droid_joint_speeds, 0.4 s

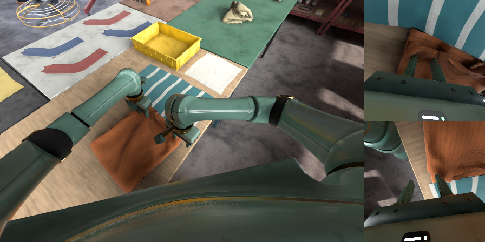R joints 53 24 -78 118 97 -125 1, 318 -55 884, 0 0 -100, 77 64 0, 54. L joints 54 13 -61 70 83 -110 -141, 511 95 831, 0 0 -100, -68 -73 0, 34. Torso joints 371. Base. Camera 120 -14 1390, 48 -10 -87, -20 -98 0

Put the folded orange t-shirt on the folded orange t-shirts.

[0.00, -0.02, -0.01, -0.01, 0.00, 0.00, -0.10, 0.51, 0.11, 0.04, 0.02, 0.14, 0.22, -0.23, 0.11, 0.72, 0.000, 0.000, 0.000, 0.000]
